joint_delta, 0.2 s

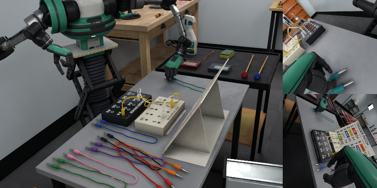R joints -12 64 28 128 94 -79 -44, 366 -295 1045, 16 -7 -98, 37 93 0, 8, tips 15 30 124, 16 63 125, 6 44 74, -10 40 66, -21 39 60. L joints 79 80 -111 102 126 -44 -82, 357 303 825, -5 -1 -100, -21 98 0, 8, tips 15 -30 124, 15 -63 126, 7 -44 74, -10 -41 66, -21 -39 60. Torso joints 312. Base. Camera 1606 -675 1550, -76 47 -46, 55 83 -7

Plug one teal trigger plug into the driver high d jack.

R500499501500500500500499t500501500i500500500m499500500r500500499l500500500 L484490499487511512483499t500500500i500500500m500500500r500500500l500500500 B500500500
